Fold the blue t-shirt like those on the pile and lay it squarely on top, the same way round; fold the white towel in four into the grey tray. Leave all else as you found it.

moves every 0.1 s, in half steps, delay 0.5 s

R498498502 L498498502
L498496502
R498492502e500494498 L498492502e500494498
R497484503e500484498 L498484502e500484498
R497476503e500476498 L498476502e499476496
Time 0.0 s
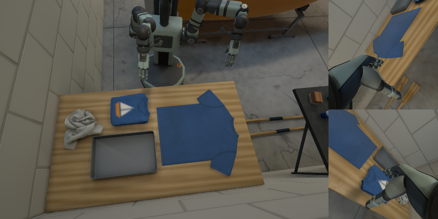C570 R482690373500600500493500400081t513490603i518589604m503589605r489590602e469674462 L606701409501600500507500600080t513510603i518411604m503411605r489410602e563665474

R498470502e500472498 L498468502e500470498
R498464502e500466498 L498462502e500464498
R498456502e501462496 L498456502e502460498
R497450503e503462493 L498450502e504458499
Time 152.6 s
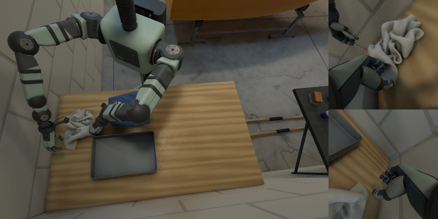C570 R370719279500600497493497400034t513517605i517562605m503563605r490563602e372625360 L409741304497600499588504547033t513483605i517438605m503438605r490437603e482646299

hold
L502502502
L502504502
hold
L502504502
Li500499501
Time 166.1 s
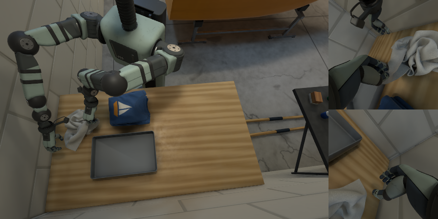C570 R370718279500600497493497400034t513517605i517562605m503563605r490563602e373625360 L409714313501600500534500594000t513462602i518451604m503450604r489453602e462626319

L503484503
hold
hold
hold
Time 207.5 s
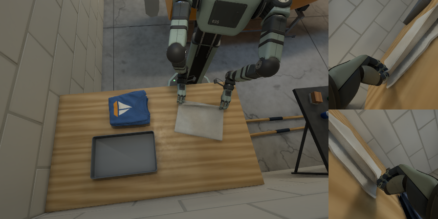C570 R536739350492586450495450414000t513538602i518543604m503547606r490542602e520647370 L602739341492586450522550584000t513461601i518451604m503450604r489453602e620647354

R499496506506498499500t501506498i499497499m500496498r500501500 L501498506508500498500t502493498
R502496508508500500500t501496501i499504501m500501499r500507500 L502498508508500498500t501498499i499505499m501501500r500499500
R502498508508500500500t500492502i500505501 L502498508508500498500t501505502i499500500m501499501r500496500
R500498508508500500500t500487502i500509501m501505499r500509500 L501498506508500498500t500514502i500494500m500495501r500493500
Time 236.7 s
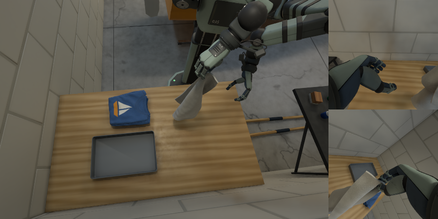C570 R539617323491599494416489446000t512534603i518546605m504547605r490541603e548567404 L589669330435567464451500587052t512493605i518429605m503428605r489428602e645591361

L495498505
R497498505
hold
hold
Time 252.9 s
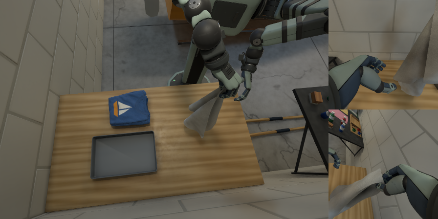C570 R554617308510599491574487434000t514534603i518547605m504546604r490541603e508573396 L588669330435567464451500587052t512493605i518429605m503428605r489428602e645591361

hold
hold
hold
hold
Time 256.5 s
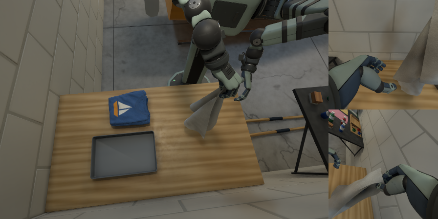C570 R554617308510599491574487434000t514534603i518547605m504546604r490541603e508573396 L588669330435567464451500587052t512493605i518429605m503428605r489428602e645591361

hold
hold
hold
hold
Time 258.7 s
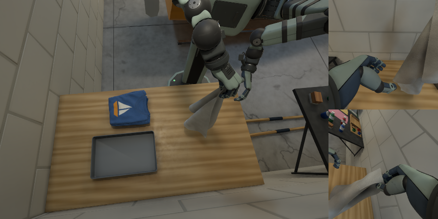C570 R554617308510599491574487434000t514534603i518547605m504546604r490541603e508573396 L588669330435567464451500587052t512493605i518429605m503428605r489428602e645591361

hold
hold
hold
hold
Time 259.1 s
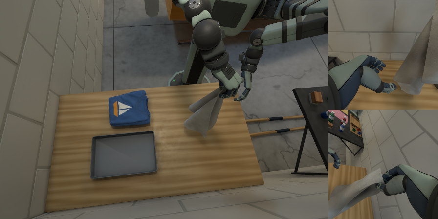C570 R554617308510599491574487434000t514534603i518547605m504546604r490541603e508573396 L588669330435567464451500587052t512493605i518429605m503428605r489428602e645591361

hold
hold
hold
L487500499498506502500t500498500i500502500m500502500r500502500
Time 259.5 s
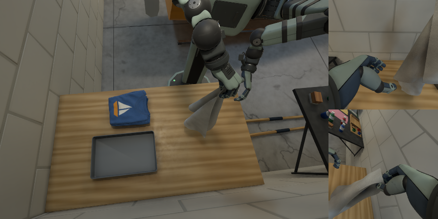C570 R554617308510599491574487434000t514534603i518547605m504546604r490541603e508573396 L588669330435567464451500587052t512493605i518429605m503428605r489428602e645591361

L476502493499510504500t500496500m500501500r500505500
L471502490497512505500t501491500i499505500m500503500
L471500490497512505500t500498500i500502500r500502500
L469500491497512505500t500497500i500505500m500505500r500503500
L469500491497512505500t500496500i500505500m500505500r500505500
L469500491497512505500t500496500i500505500m500505500
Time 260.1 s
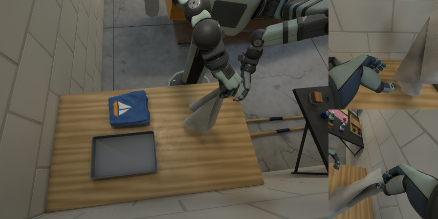C570 R554617308510599491574487434000t514534603i518547605m504546604r490541603e508573396 L586669330434566465454500589050t513492605i518429605m503429605r489429602e647592361

R499498504 L471500490497512505500t500496500i500505500m500505500r500505500
L472502492t500499500i500501500m500501500
L470506495t500493499i500504500m500502500
L468506495t500498500i500502500m500503500
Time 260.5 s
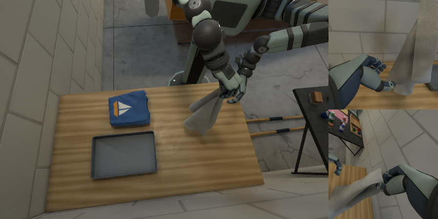C570 R554617308510599492574487434000t514534603i518547605m504546604r490541603e508573396 L580670327429564470461500592042t513488605i518434605m503433605r489433602e653598360

L469508497t500497500m500502500r500501500
L470508496t500493499i500505499m500504499
L472506494t499500500i500501500m500501500r500501500
L472506494m500501500
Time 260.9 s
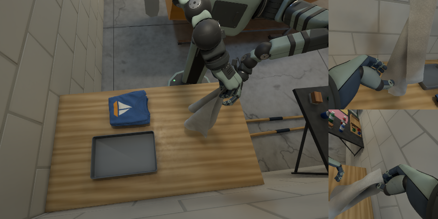C570 R554617308510599491574487434000t514534603i518547605m504546604r490541603e507573396 L574670324425561474467500595033t513484605i518438605m503437605r489439602e657603359

L474506496
L484504500
hold
hold
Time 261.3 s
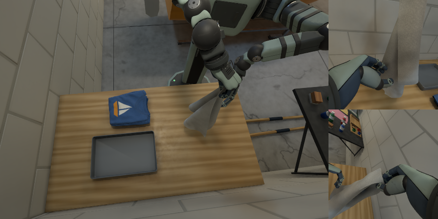C570 R554617308510599491574487434000t514534603i518547605m504546604r490541603e507573396 L567672323425561474468500595023t513478604i518442605m503441605r489440602e650604356

hold
hold
hold
L502498502
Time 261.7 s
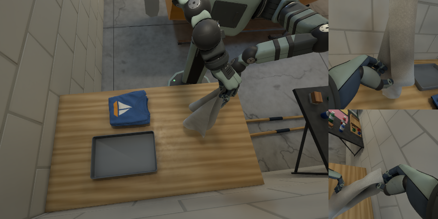C570 R554617308510599491574487434000t514534603i518547605m504546604r490541603e507573396 L563674321425561474468500595026t512480604i518442605m503441605r489440602e644605355

hold
hold
hold
hold
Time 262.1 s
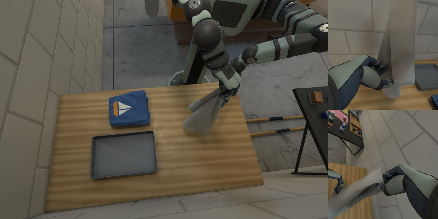C570 R554617308510599491574487434000t514534603i518547605m504546604r490541603e507573396 L563674322425561474468500595026t512480604i518442605m503441605r489440602e644605355

hold
hold
hold
hold
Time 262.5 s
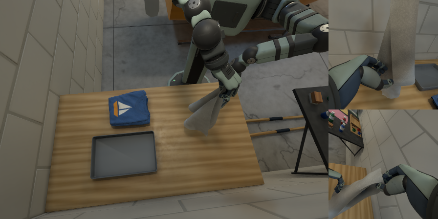C570 R554617308510599491574487434000t514534603i518547605m504546604r490541603e507573396 L563674321425561474467500595026t512480604i518442605m503441605r489440602e644605355

hold
hold
hold
hold
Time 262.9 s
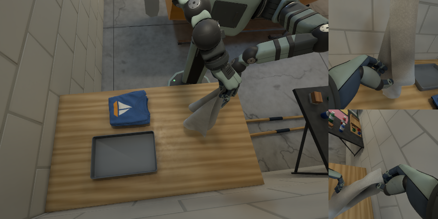C570 R554617308510599491574487434000t514534603i518547605m504546604r490541603e507573396 L563674321425561474467500595026t512480604i518442605m503441605r489440602e644605355

hold
hold
hold
hold
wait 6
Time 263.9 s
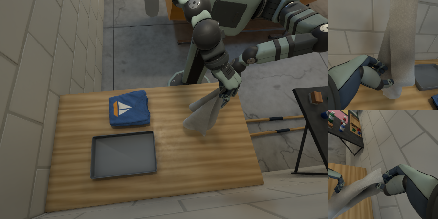C570 R554617308510599491574487434000t514534603i518547605m504546604r490541603e507573396 L563674321425561474468500595026t512480604i518442605m503441605r489440602e644605355

hold
hold
hold
hold
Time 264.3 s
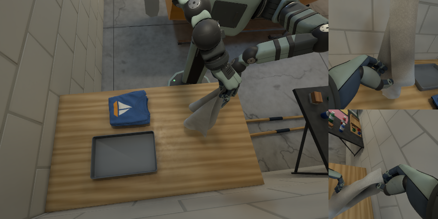C570 R554617308510599491574487434000t514534603i518547605m504546604r490541603e507573396 L563674321425561474468500595026t512480604i518442605m503441605r489440602e644605355

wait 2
L497500503
L490502502
L486504501
L486506501502500500500
L486506501
L486504501e491512496
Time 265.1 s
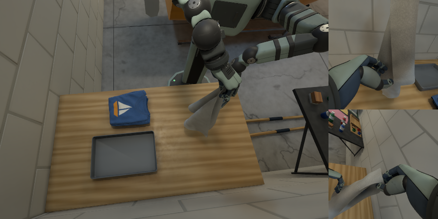C570 R554617308510599491574487434000t514534603i518547605m504546604r490541603e507573396 L563674321425561474467500595026t512480604i518442605m503441605r489440602e644605355

L486504503
L487506505
L485504506
L485504507
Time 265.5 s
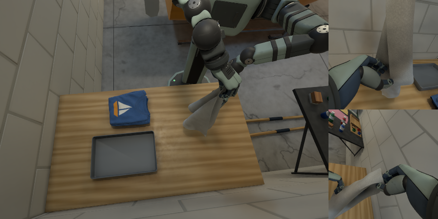C570 R554617308510599491574487434000t514534603i518547605m504546604r490541603e507573396 L560675321425562475467500595026t512480604i518442605m503441605r489440602e642606354

L485506507
L485506506
L487506505
L487504507
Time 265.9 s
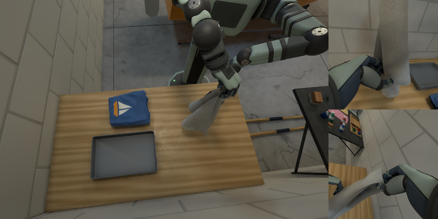C570 R554617308510599492574487434000t514534603i518547605m504546604r490541603e507573396 L557676321426562475468499595026t512480604i518442605m503441605r489440602e639608353

L493502504
hold
hold
L501498504
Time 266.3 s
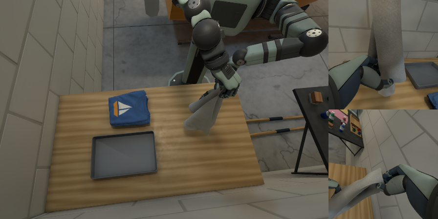C570 R554617308510599491574487434000t514534603i518547605m504546604r490541603e507573397 L554678322426562475468499595026t512480604i518442605m503441605r489440602e635609353

hold
hold
hold
hold
